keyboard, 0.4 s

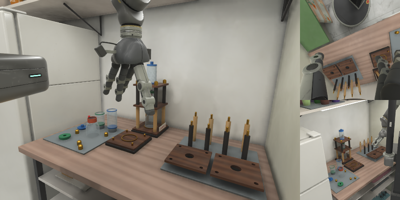R -53 108 486, 0 100 0, -58 0 81, 152, tips 0 -93 176, 30 125 157, 0 90 178, -30 125 157. Base. Camera 417, 0 21 98, 100 -2 0

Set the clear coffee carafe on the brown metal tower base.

B 0 0 13.4
